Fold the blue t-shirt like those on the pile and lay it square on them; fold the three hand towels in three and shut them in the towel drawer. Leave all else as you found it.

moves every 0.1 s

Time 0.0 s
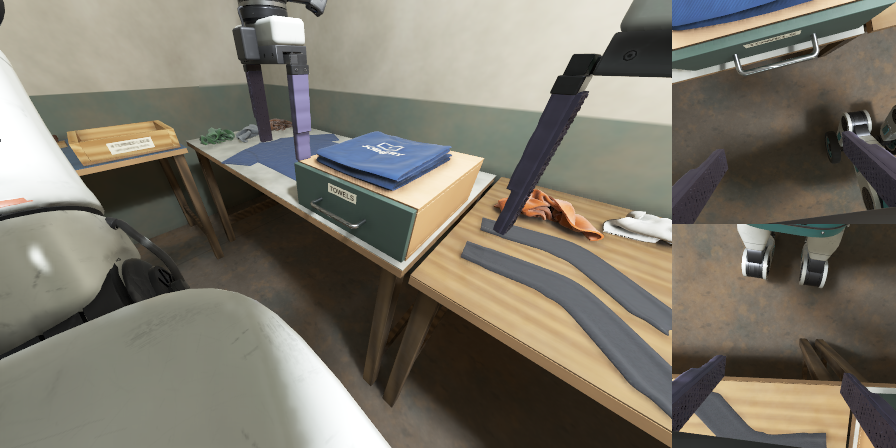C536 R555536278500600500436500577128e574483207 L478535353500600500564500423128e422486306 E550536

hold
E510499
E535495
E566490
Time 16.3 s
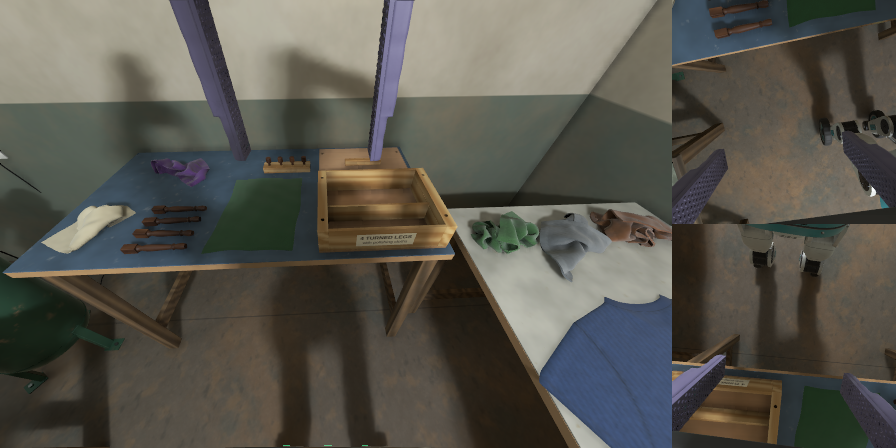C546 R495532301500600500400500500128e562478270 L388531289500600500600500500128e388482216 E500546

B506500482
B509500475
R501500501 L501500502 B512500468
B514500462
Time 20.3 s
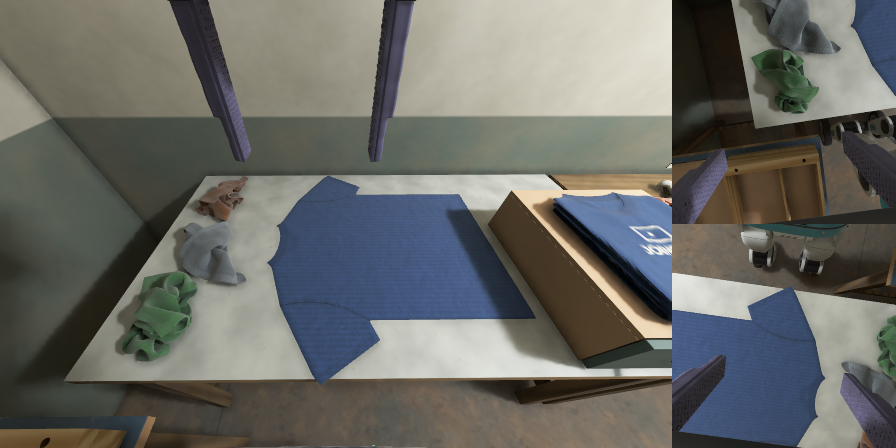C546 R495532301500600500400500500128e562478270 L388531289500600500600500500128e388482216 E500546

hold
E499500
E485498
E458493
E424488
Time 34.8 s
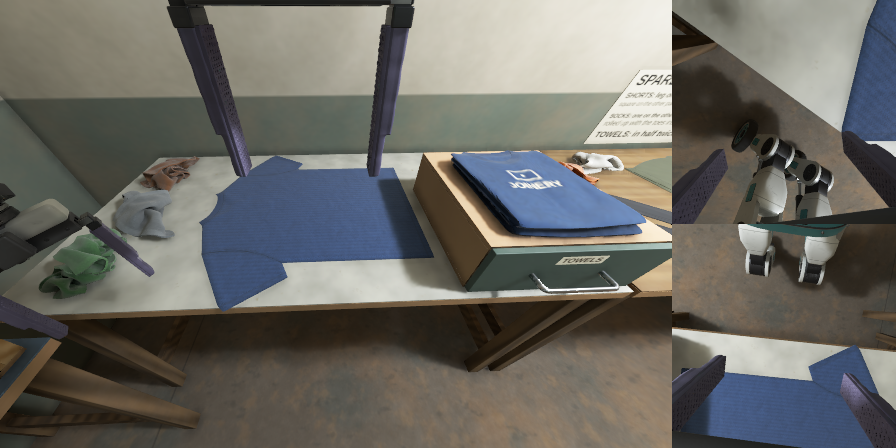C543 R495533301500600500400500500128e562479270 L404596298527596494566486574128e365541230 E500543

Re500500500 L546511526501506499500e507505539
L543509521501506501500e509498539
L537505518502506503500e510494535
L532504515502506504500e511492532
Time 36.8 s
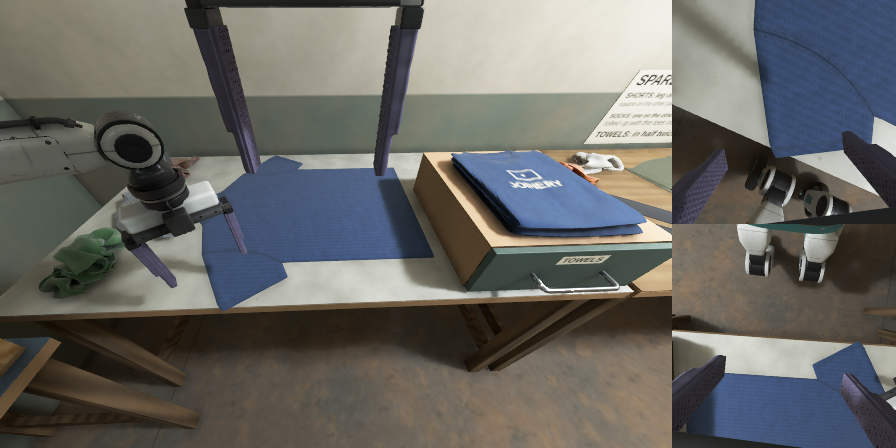C543 R497533303500600500400500505128e564480270 L436599318500600500581500559128e381524267 E500543

R524506516500513500487 L500500500500500500491
R526508517500514500500
R526509516500515500495 L500501500500500500496
R525511516500515500500e515501499
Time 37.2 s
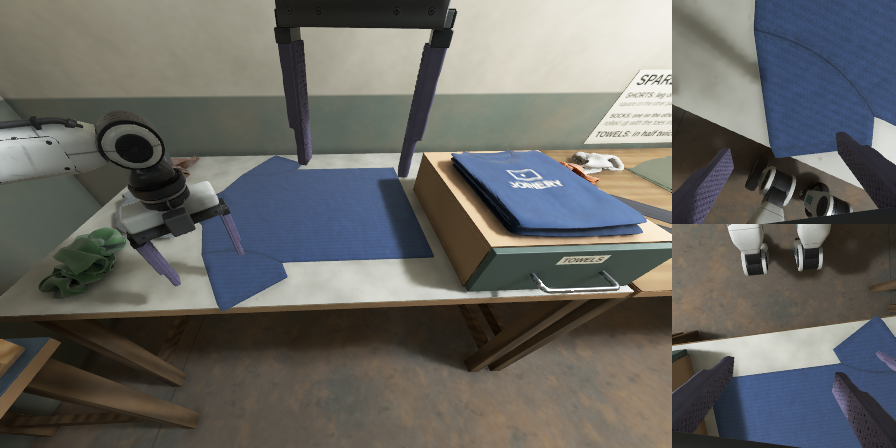C543 R509536310500600500404500527110e572481271 L436599318500600500581500559115e381524267 E500543

R524512516500515500495 L500501500500501500497
R524513516500515499500 L500502500
R523515516500514500495 L500502500500500500496
R522516515500514500500
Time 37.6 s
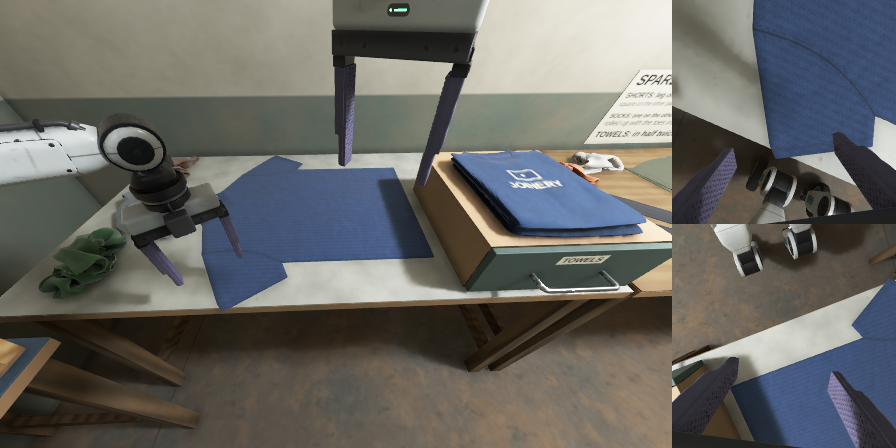C543 R519543317499600500412500548100e579483271 L436600318500600500581500558108e381524267 E500543

R522518514500515499495 L500501500500500500497
R521519514500515500500 L500502500
R521520514500515500495e511504500 L500503500500500500496
R521521514501514500500 L500503500
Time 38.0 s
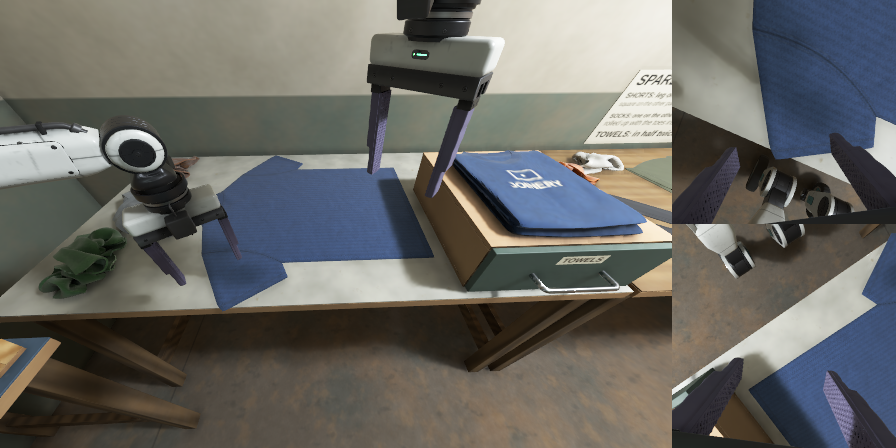C543 R529551323500600499426500567090e584485272 L436601318500600500581500558101e381524267 E500543

R520521514501514500495 L500502500500500500496
R520523514500515500500 L500502500
R520524513500515500495 L500503500500500500497
R519524512500514499500e511513507 L500503500
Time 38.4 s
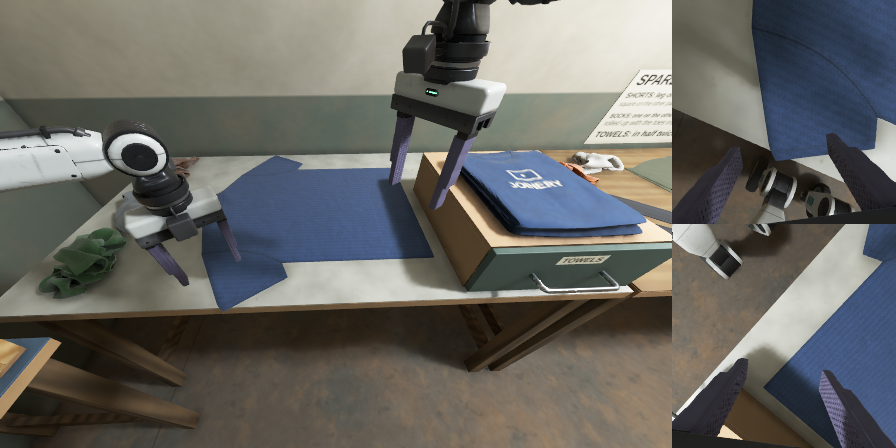C543 R538561329500600500443500582080e588489274 L436602318500600500581500558094e381525267 E500543

R518524512500514499494e513519510 L500503500501500500496
R517526513500515500500 L500504500
R517527513501515500495e511516506 L500504500500500500497
R517526512501515500500e511517507 L500504500
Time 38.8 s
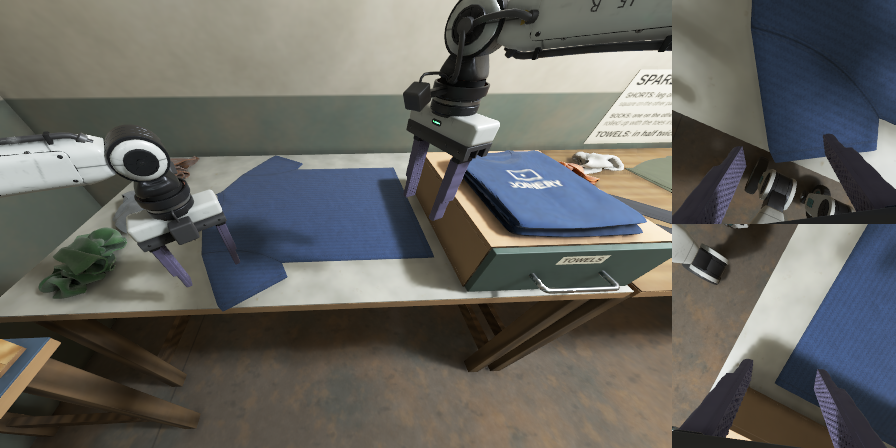C543 R546573335500600500463500593069e593497277 L436604318500600500581500558087e381525267 E500543

R516527511500515500495e512520507 L500504500500500500496
R516528511500514500500e509518507 L500504500
R516528511500514500495e506515505 L500505500500500500496
R515528511501514500500e508519506 L500505500
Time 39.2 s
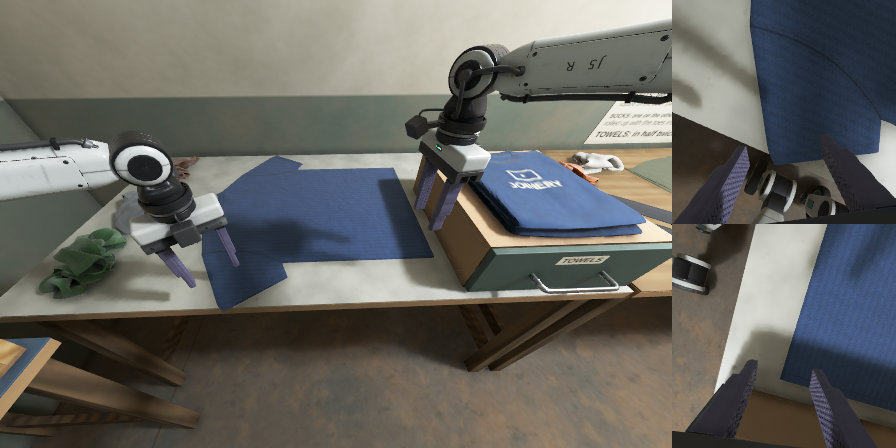C543 R553585340500600499485501599059e597505281 L436606318500600501581500558079e381526268 E500543

R515529511501512500500e508520506 L499506499500500501491
R515532510500507500500e505519506 L500509500
R514535509500502500494 L500512500500500500490
R512539509 L499516500
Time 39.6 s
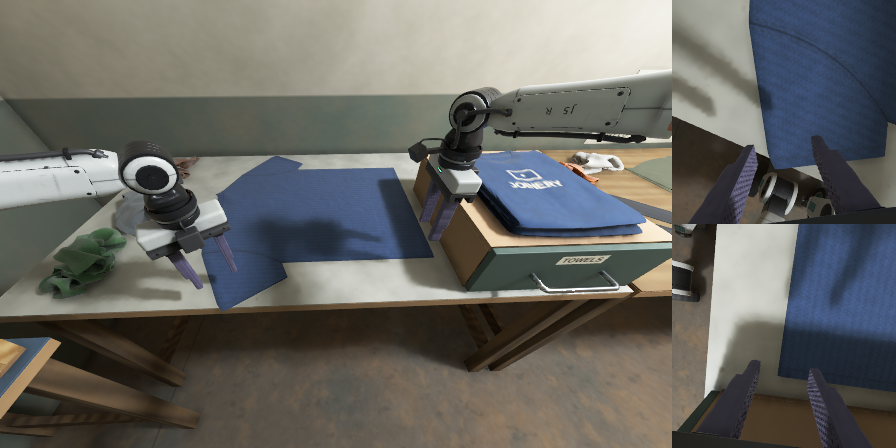C543 R559600344500600499497501600053e600514284 L436609318499600500581500558060e381527268 E500543

R511540509 L499518499500500500496
R509534507 L500515500
R506524505e503520504 L500511500
R503512502 L500506500
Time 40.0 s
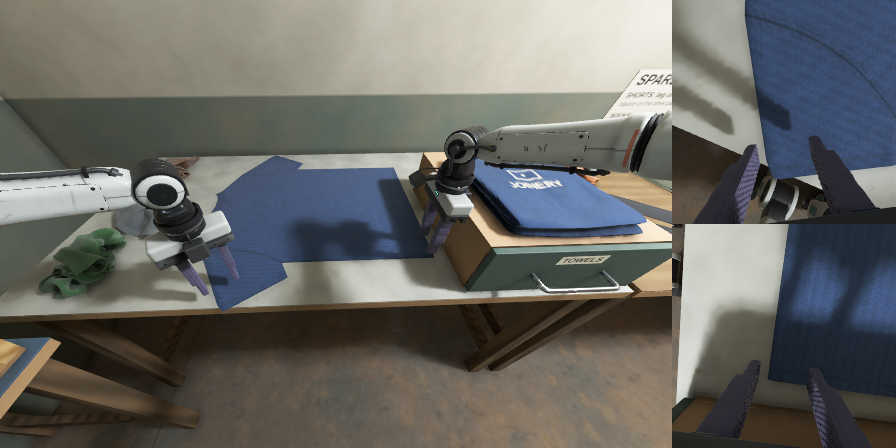C543 R563615347500600500497500600053e600523286 L436616318499600500581501558056e382530269 E500543

L500502500
hold
hold
R501503500 L499502499
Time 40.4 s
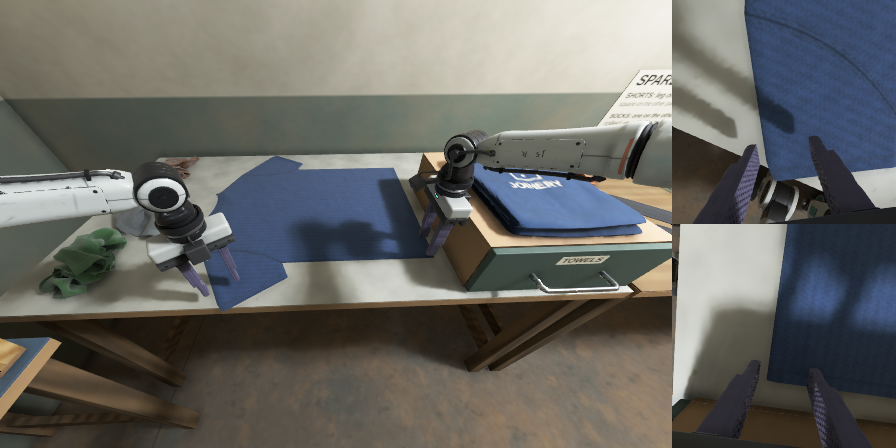C543 R564615348500600500497500600053e601524286 L435617318499600500581500558056e382530269 E500543

R502506500 L499504499
R503509500 L499508499
R504511500 L498510499
R503513500 L498511499
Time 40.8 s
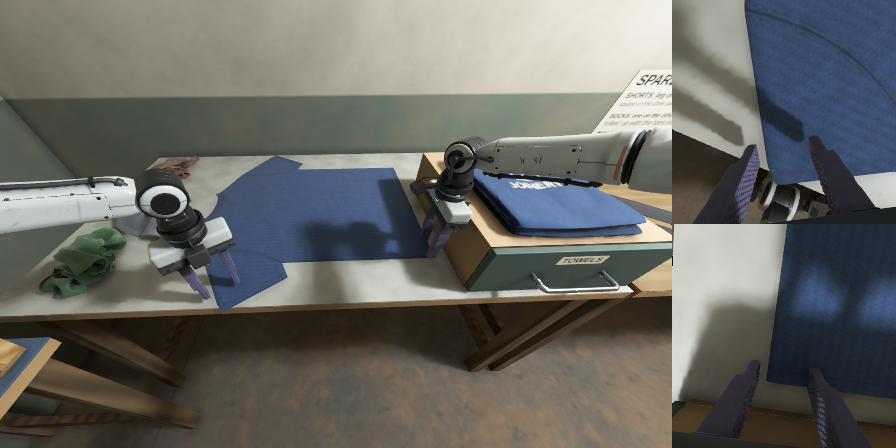C543 R565619348500600500497500600053e601526286 L435620317499600500581501558056e381532269 E500543

R502513500 L499511499
R501513500 L499511499
R501512500 L500511500
R500510500 L500510500
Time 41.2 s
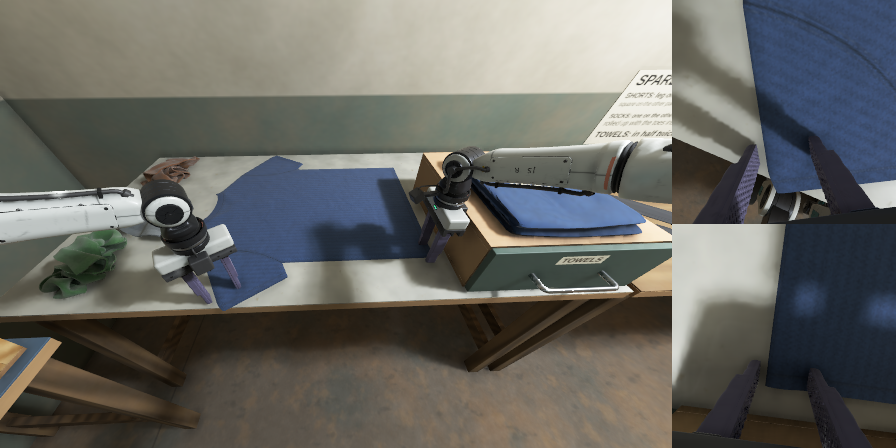C543 R566624348500600500497500600053e601529287 L435624317499600501581500558056e381534270 E500543

R501512500 L499512500
R501513499
hold
hold
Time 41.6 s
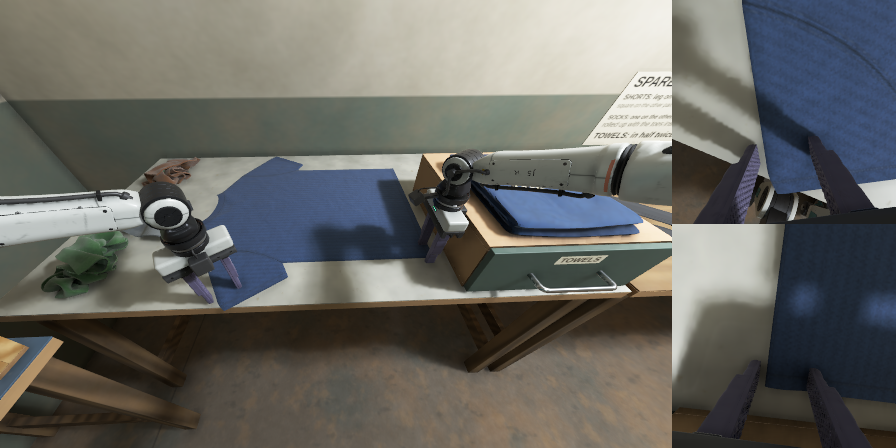C543 R566624349500600503497497600052e601529288 L435624318501600502581498558055e381534270 E500543

R501508499 L499507499
R501504499497500500495 L499504499498500502495e504496504
L499503500e504495504
R501504499 Le502500503
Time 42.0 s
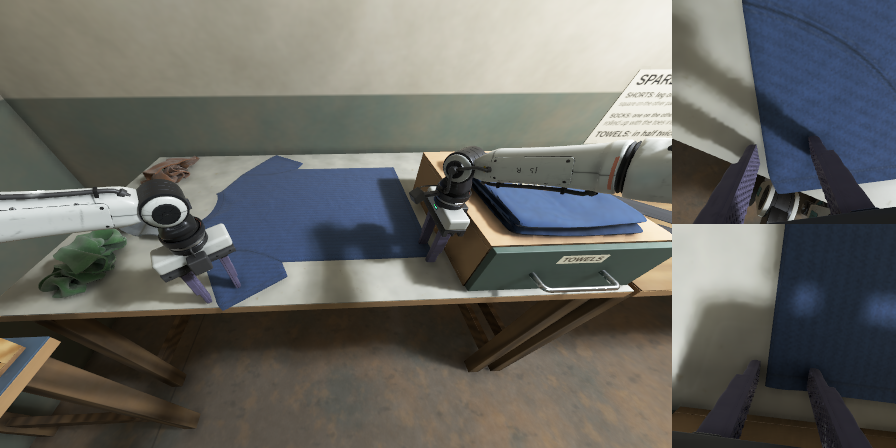C543 R566623348500600502497498600053e601528287 L435623318500600502582499558056e381532269 E500543

hold
L499503499
hold
hold
hold
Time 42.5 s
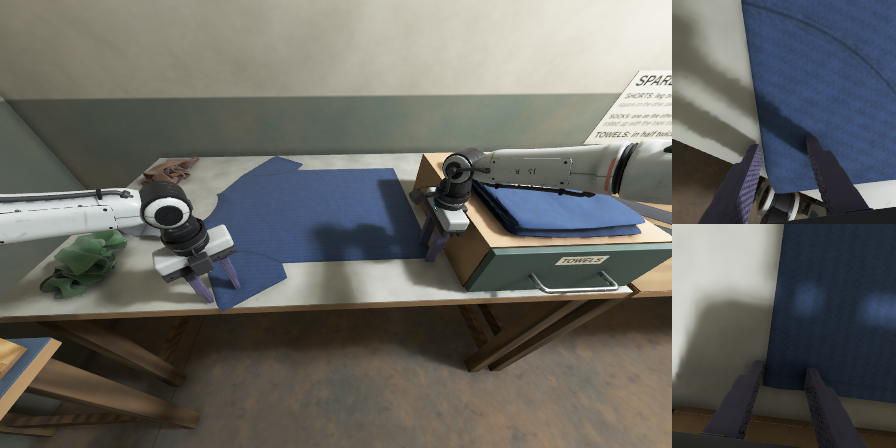C543 R566624348500600501497499600047e601529287 L435624318500600501581499558050e381533270 E500543

R500504498499500499494 L499503499499500501494
hold
hold
hold
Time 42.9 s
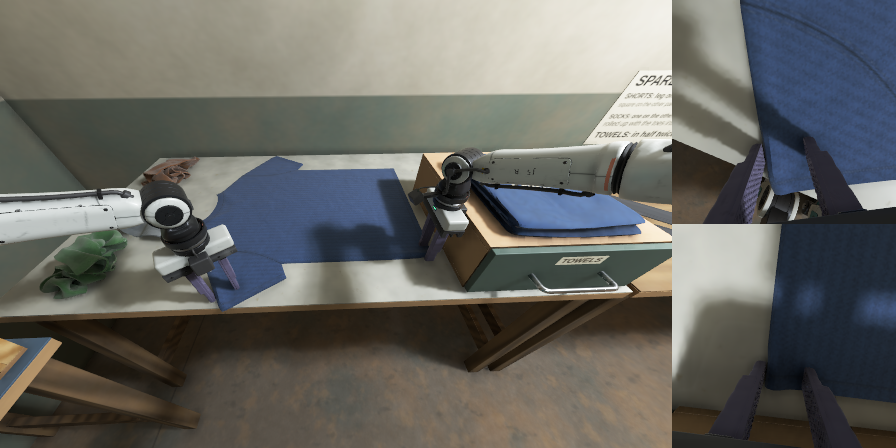C543 R566624348500600502497498600042e601529287 L435624318500600501581499558045e381533270 E500543

hold
R500504498498500500494 L499503499499500500493
hold
hold
hold
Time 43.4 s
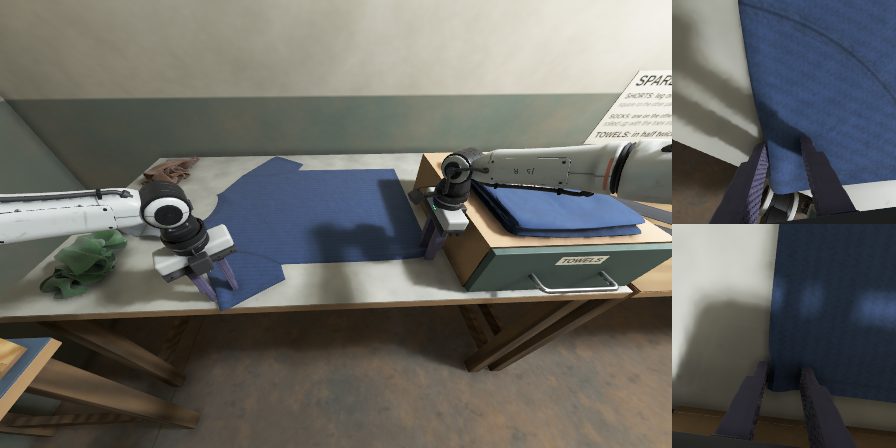C543 R566624348500600501497499600036e601529287 L435624318501600501582499558038e381533269 E500543

R501504498499500500494 L498503498499500501495
hold
hold
hold
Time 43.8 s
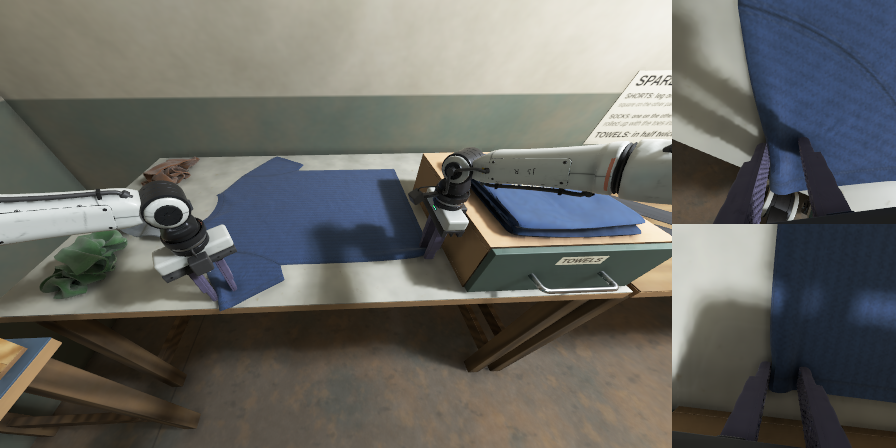C543 R566624348500600502497498600030e601529287 L435624318500600501582499558033e381533269 E500543

R501504497498500500495 L499503499499499501493
hold
hold
hold
R500504498499500500494 L498503499499500501495
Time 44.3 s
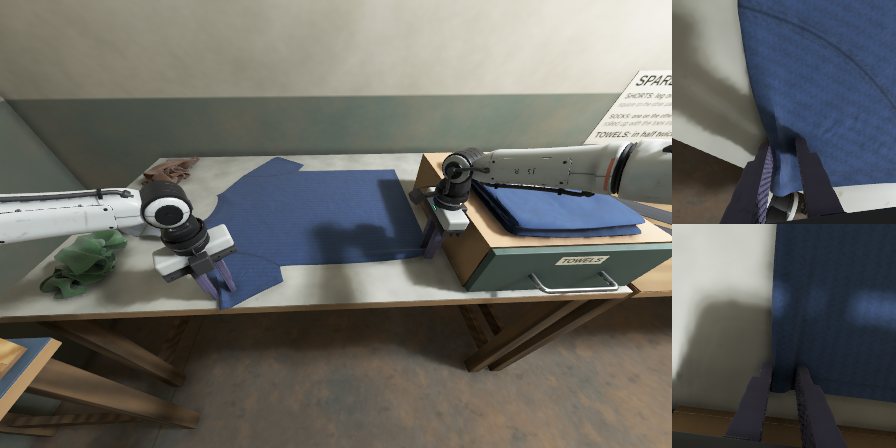C543 R566624348500600501497499600026e601529287 L435624318500600501581499559027e381533270 E500543

hold
hold
hold
R501504498498500500495 L498503498499500501493
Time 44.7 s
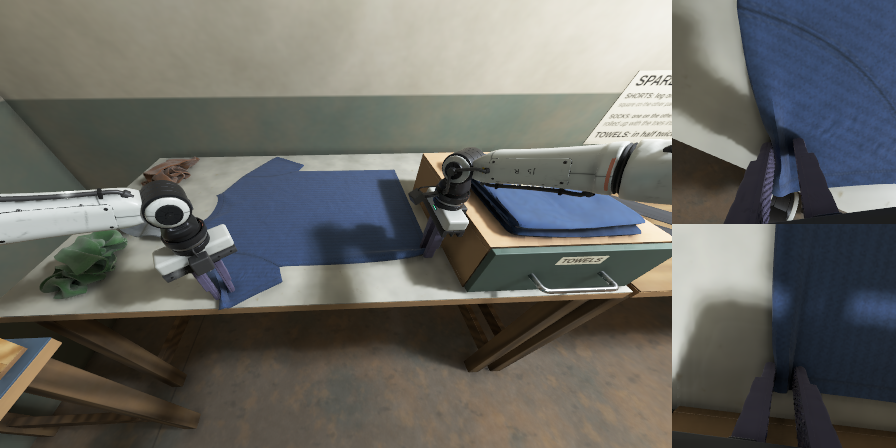C543 R566624348500600501497499600016e601529287 L435624318500600501581499558016e381533270 E500543

hold
hold
L499503499
R500504498499500499494 L499504499499500501494
hold
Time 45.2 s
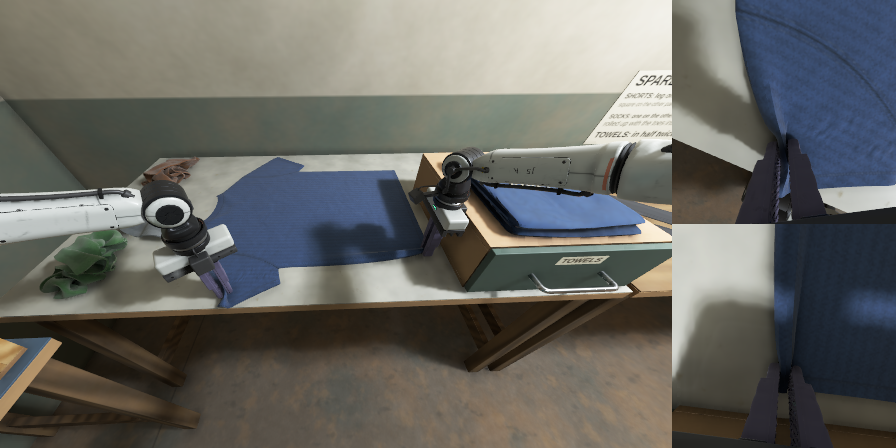C543 R566624348500600501497499600011e601529287 L435624318500600501581500558010e381533270 E500543

R501504498499500500500
hold
R500504498499500500496 L498503498499500500497
R500504498499500500504
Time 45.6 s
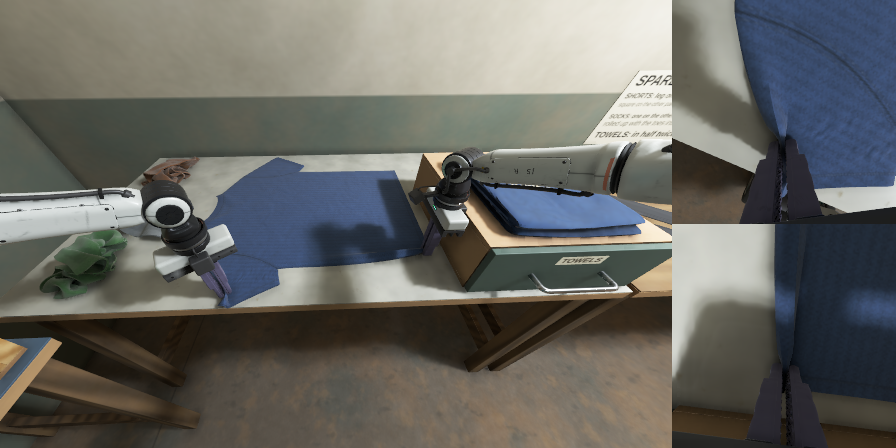C543 R566624348500600501496499600006e601529287 L435624318500600501581499558006e381533270 E500543

R501504498499500500490
hold
hold
hold
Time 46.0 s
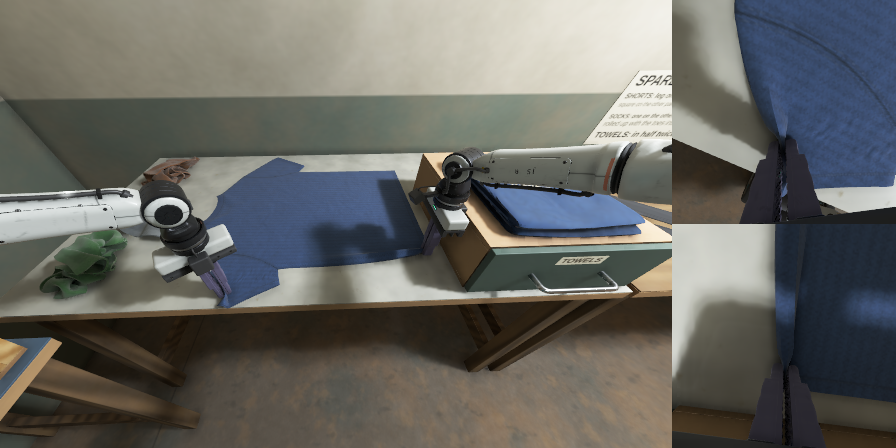C543 R566624348500600501496499600004e601529287 L435624318500600501581499558006e381533269 E500543

hold
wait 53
R501500495 L499499496
R501496492 L499493494
R501492489 L500488491500500501495
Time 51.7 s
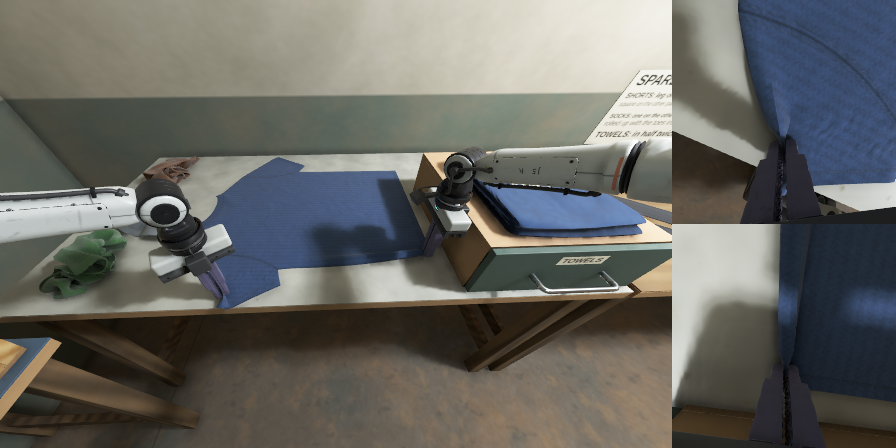C543 R566623346500600501496499600004e602528286 L435622316500600501581500558006e381533268 E500543

R501490487 L500486487
R501493485 L500490485
R501495483 L500494484
R500497482 L500496483
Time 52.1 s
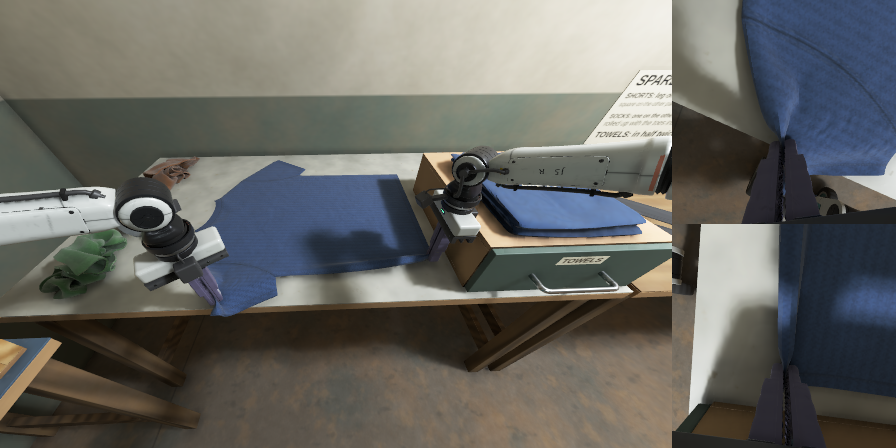C543 R566620339500600501496499600004e607525282 L435618309499600501581500558004e378532264 E500543

R500498481 L501496482
R501498480e513502490 L501497480
R501498479e514503489 L500498479499500500500e494497489
R501498478 L500498478
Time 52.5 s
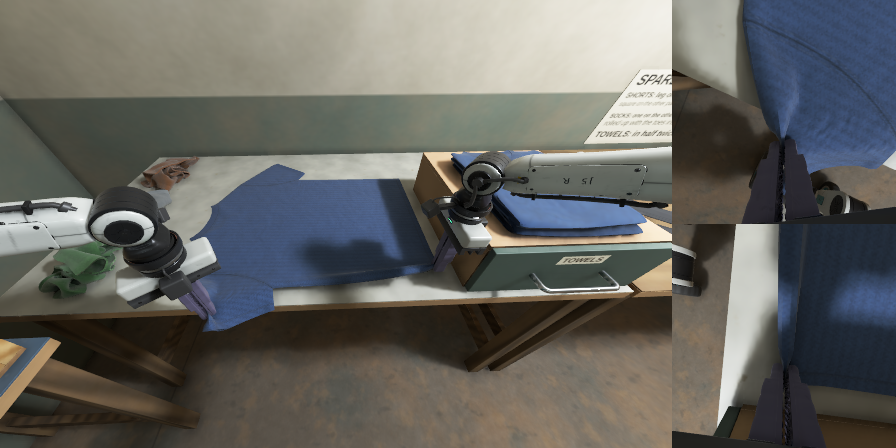C543 R566618330500600501496499600004e612524278 L435616300500600501581500558004e375531260 E500543

R501498478 L501498477
R501499476 L501498475
R501500474 L500498474
R501500473 L500499473
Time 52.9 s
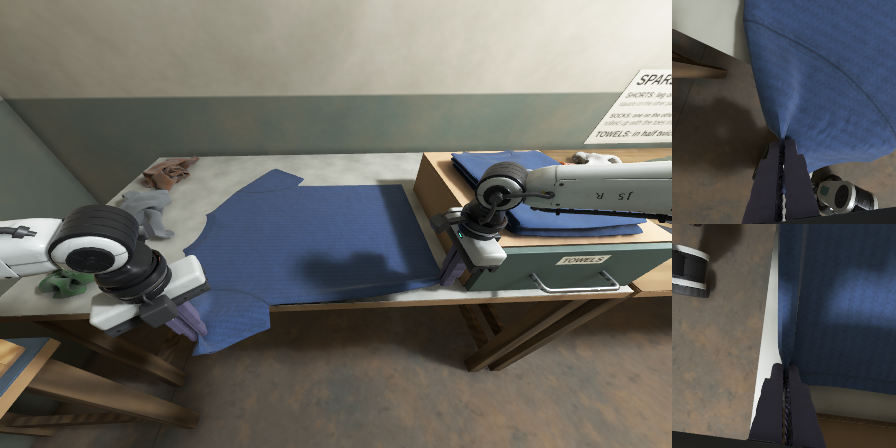C543 R567618319500600501496499600004e618523272 L435615289500600501581500558004e372532254 E500543

R501500473 L501500473
R501500478e511507489 L501500478
R501500484e508507492 L500500483
R501500492e504504496 L500501491
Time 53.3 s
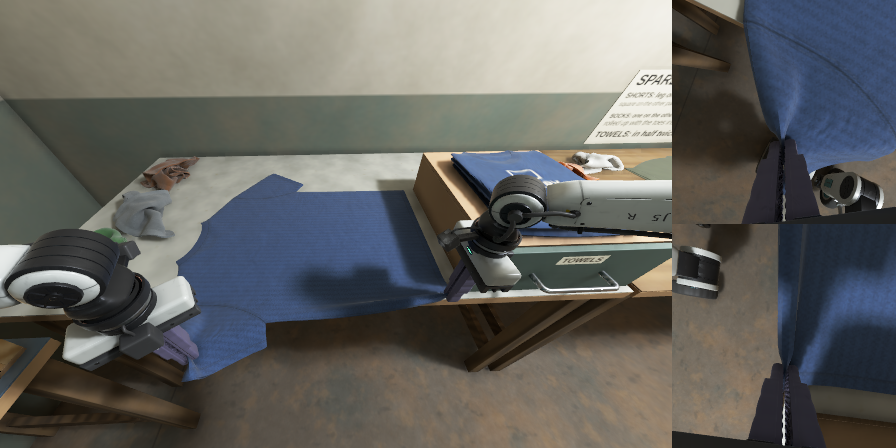C543 R567618310500600501496499600004e623525267 L435615280500600501581500558004e369534248 E500543

R500500497
L500500500
hold
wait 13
L500499500
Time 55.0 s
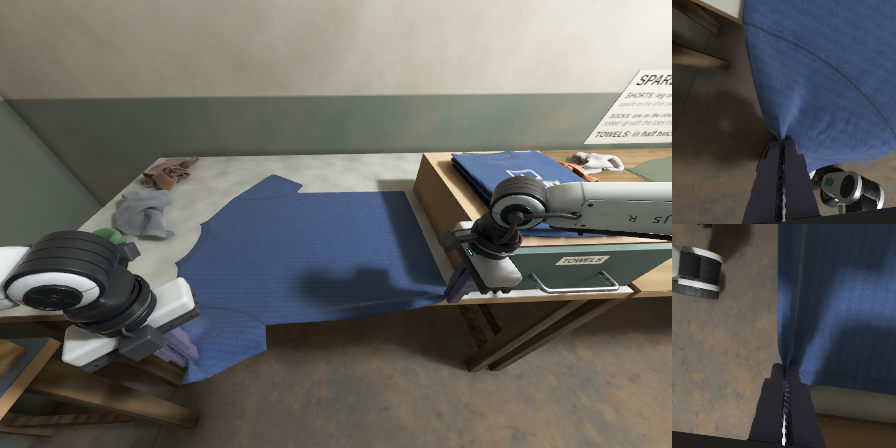C543 R567618310500600500496500600004e623526267 L436616280500600500581500558004e369534248 E500543

R500498502499500500500 L500495503
R500496504 L500489506499500500500
R500494505498501500500 L500482510498500500500
R500493507498501500500 L500478513497500500500
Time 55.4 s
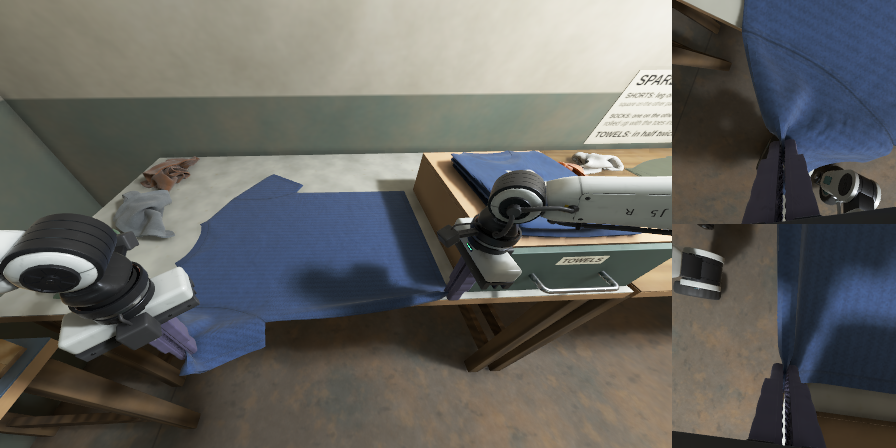C543 R567617311500600499497501600004e622525267 L436611283500600499581501558004e370532249 E500543

R500492508497500500500 L500477515497500500500
R500492508 L500478516497500500500
R500493507498500499500 L500480516e507487510
R500494507497500499500 L500482517498500500500
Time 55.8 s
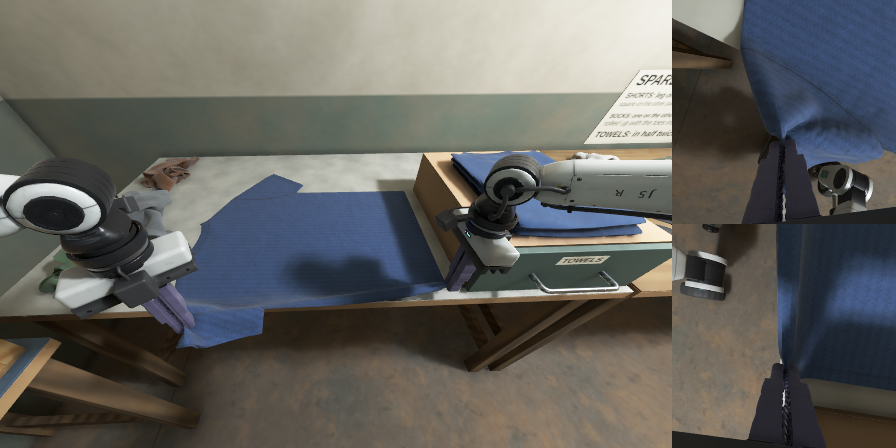C543 R567613315500600495497505600004e620524270 L436601289500600495581503558004e372527253 E500543

R500495508497500500500 L500484518497500500500
R500496508497500500500 L500486519497500500500
R500496508497500500500 L500488520497500500500
R500496508497500500500 L500490520497500500500
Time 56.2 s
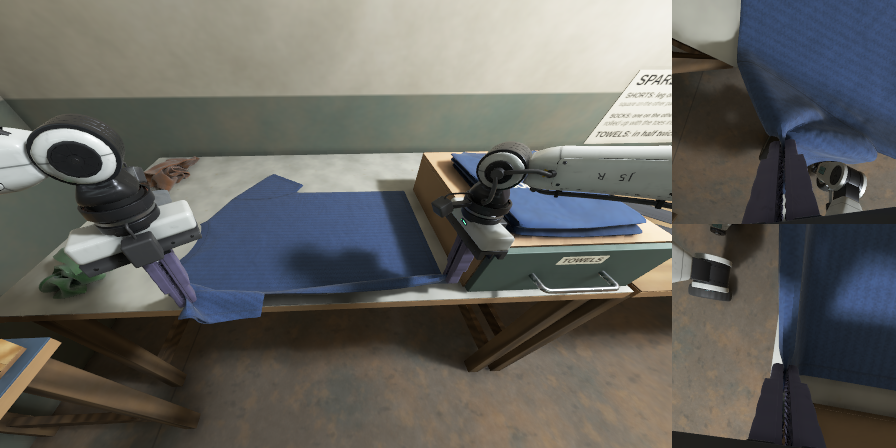C543 R567611318500600491497509600004e617524273 L436595297500600491581505558004e376524259 E500543

R500496509496500499500 L500491521496500501500
R500497509496500499500 L500490522496500501500
R499497509496500500500 L500491523496500500500
R500497509496500500500 L499492523497500500500
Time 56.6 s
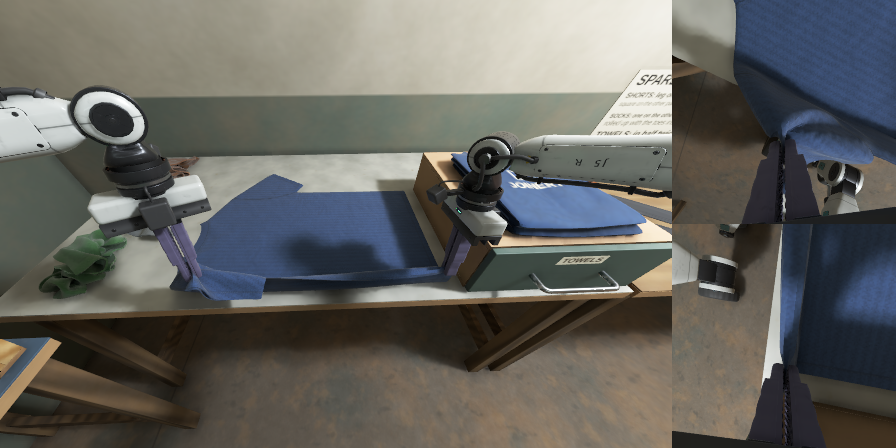C543 R567609322501599484497516599004e613524277 L436590308500599483581510558004e382521267 E500543

R500497509496500500500 L499493524497500500500
R500498509496500500500 L500494526497500500500e518494518
R500499509496500499500 L500495527496500500500
R500499509497500499500 L499496526497500500500
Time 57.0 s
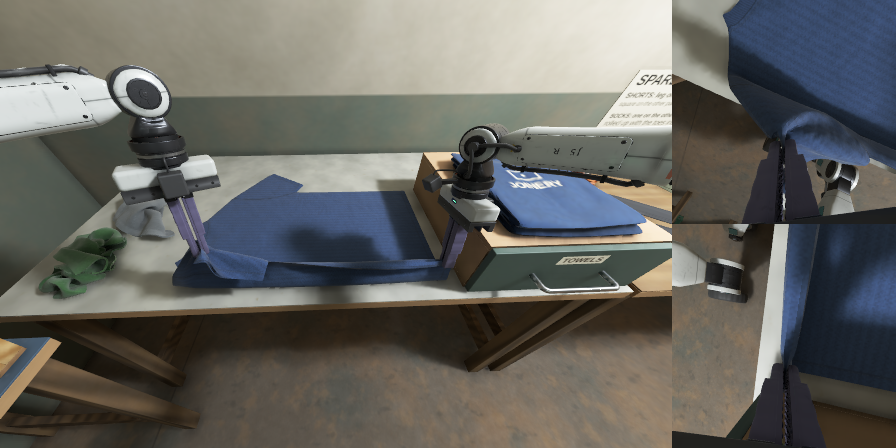C543 R566608326501597477497523597004e608525282 L436587319500597477581513557004e389520275 E500543

R499498508498500500500 L500498521498500500500
R499499505498500500500 L500499515498500501500
R500500502 L500500508
hold
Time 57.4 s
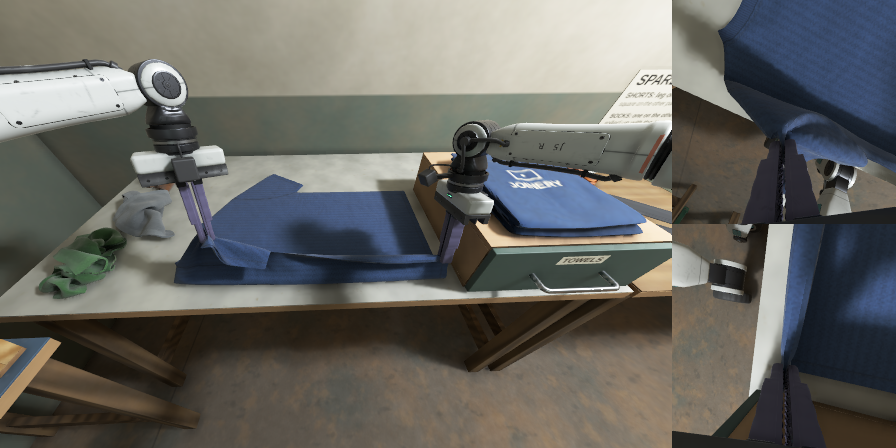C543 R566608329501597475497525597004e605525284 L436587326500597474581515556004e395520280 E500543

hold
hold
hold
R500500500499500500500
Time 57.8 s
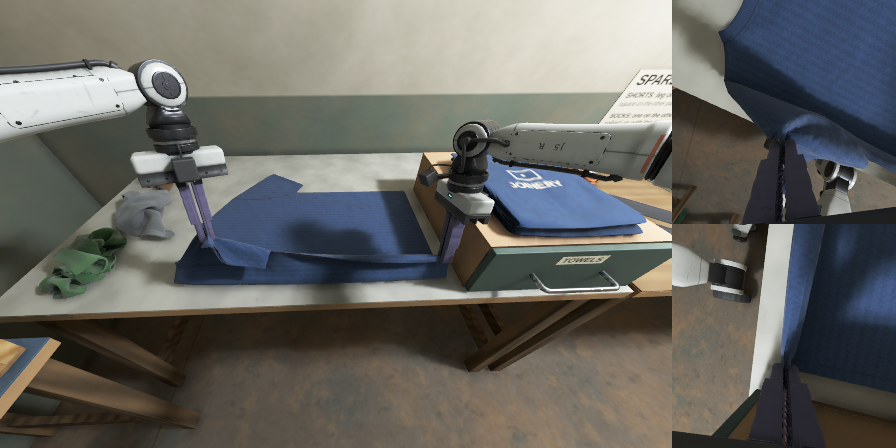C543 R566608329501597475497525597004e605525284 L436587326500597474581515556004e395520280 E500543

hold
hold
R500500499
R500500498 L500500498 B502500500
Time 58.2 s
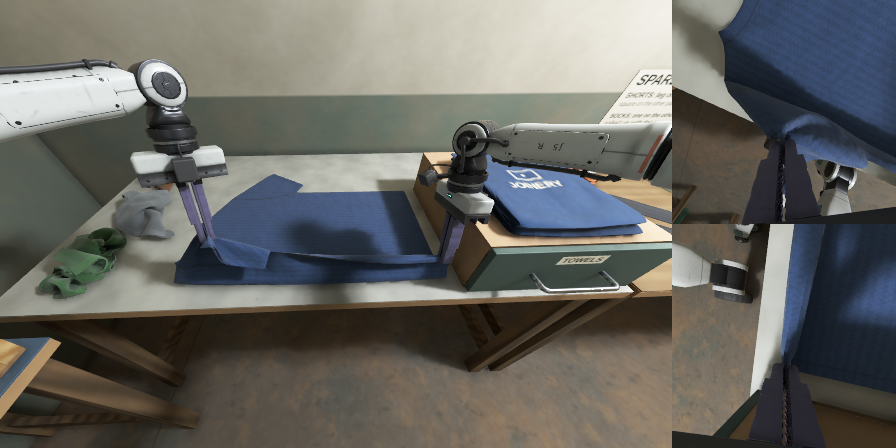C543 R566608328501597474497526597004e605526284 L436587326500597474581515556004e395520280 E500543

R501500497 L500500497 B504500501
R501500495 L500500496 B505500501
R500500494 L500500494 B506500500
R501500492e504495496 L501499493 B507500500
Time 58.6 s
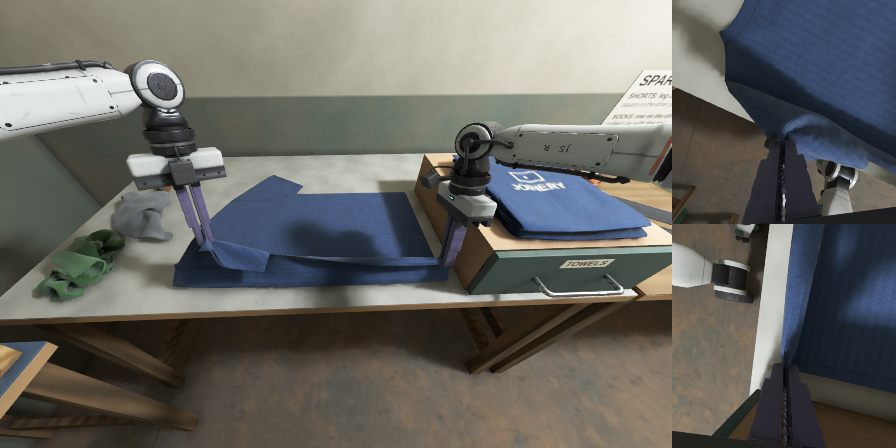C543 R566608326501597474497526597004e606525283 L436587324500597475581515556004e394520278 E500543

R501500491 L501500492 B508500501
R500500490 L500501490 B510500501
R500500489 L500500489 B511500501
R501500488 L501500489 B512500501
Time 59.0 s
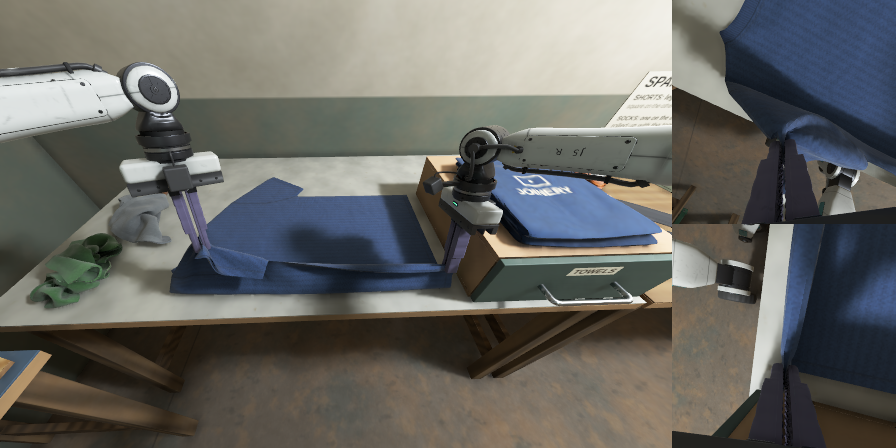C543 R567608321501597474497526597004e609524280 L436587319500597475581515556004e391520276 E500543

R501500486 L501500488 B513500502
R501500485 L501500487 B514500502
R501500485499501500500 L501500486500501500500 B514500501
R501500484 L501499486e493498492 B515500501
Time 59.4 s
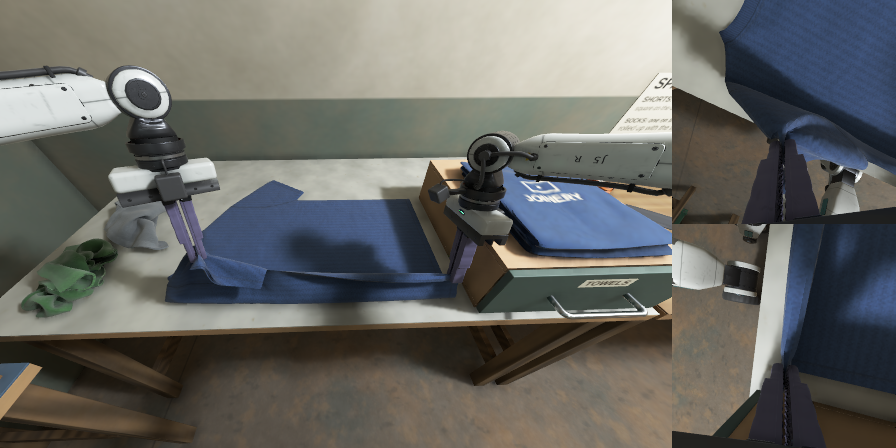C543 R567608315501597474498526597004e613523276 L436587313500597475582514556004e388520273 E500543

R501500483 L501499485e494498493 B516500501
R501500484 L501500485499500500500e493499492 B516500502
R501500484 L501501485e494499493 B516500502
R501500483 L501500484 B516500502
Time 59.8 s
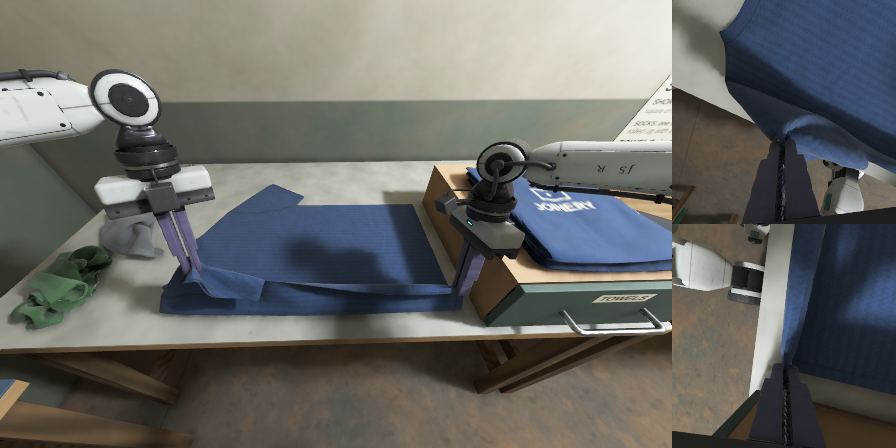C543 R567608308501597474498526597004e617523273 L437587307500597475582515556004e385520270 E500543

R502500482 L501500484 B516500501
R502500482500501500500 L501500484499501500500 B516500501
R501500483 L501500485 B516500502
R501500484 L501500485 B516500502
